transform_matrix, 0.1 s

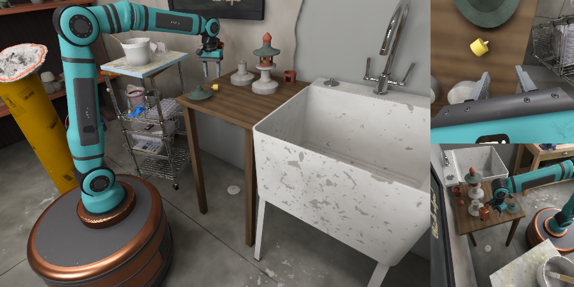R 745 -35 899, 0 0 -100, -42 91 0, 56. Camera -43 -983 1326, 52 64 -57, 74 -67 -7
matrix: -0.906 -0.423 0.004 0.745 -0.423 0.906 -0.001 -0.035 -0.003 -0.002 -1.000 0.899; gripper: 0.056

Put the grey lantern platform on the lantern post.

stay
